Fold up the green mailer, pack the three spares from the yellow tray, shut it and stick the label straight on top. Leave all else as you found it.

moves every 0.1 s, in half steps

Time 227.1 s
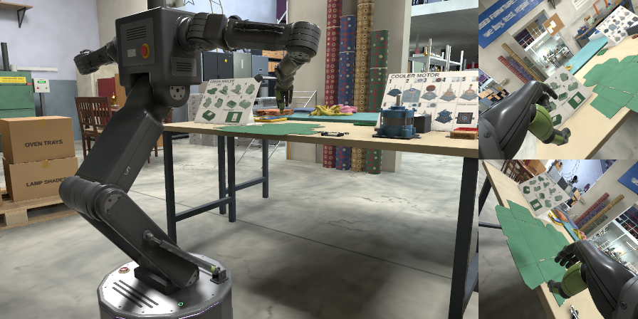C510 R543517643509593534501465594041t515519624i521575625m504575625r487575622l473577609e547462531 L427474735536590523423543452046t513495621i515412622m506456574r490459566l479461560e329465677

R542484493477490512500
R536484495479490510500
R520488496487494507500
hold
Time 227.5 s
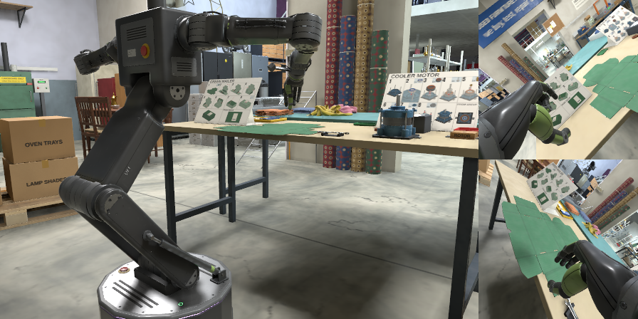C510 R551515641499598518497482598041t515519624i521575625m504575625r487575622l473577609e549456535 L427474735536590523423543452046t513495621i515412622m506456574r490459566l479461560e329465677

hold
hold
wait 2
R498498500
hold
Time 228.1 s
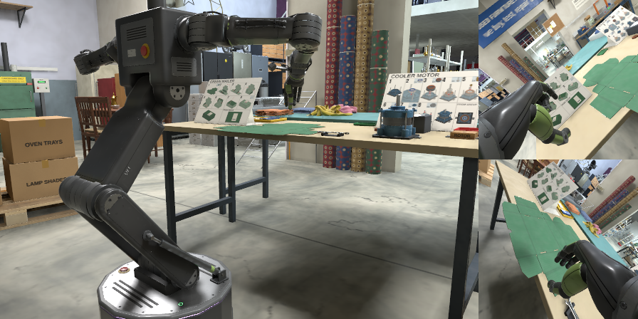C510 R551515641499598518497482598041t515519624i521575625m504575625r487575622l473577609e549456535 L427474735536590523423543452046t513495621i515412622m506456574r490459566l479461560e329465677

R498498498500498500500
hold
hold
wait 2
L502502498
